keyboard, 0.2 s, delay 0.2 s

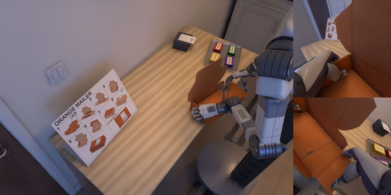R 562 1074 931, 7 97 -23, -84 18 52, 96, tips 15 -13 123, 21 106 124, 5 106 125, -13 107 121, -28 103 103. L 281 1073 751, -41 83 38, 90 29 33, 5, tips 18 -36 123, 21 -58 125, 4 -54 123, -12 -54 122, -28 -56 110. Base. Camera 1103, 0 78 62, 100 0 0

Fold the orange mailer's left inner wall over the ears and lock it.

R> x7 L> f2 k1 j1 x5 thumb -1 1 1
